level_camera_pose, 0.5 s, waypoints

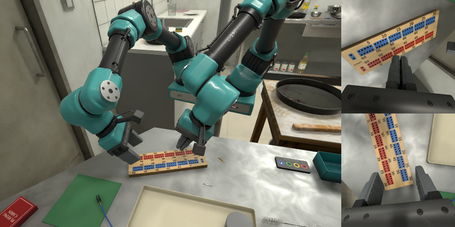R -112 413 395, 57 82 2, 4 -1 -100, 60. L 29 413 420, -45 89 6, -85 -45 26, 2. Camera 503, -1 58 81, 100 1 0
R472603349557582502504499400060 L507603355455589506415455526002

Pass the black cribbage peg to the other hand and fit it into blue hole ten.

R472603349556583502504499400060 L504607349490599502412490546000
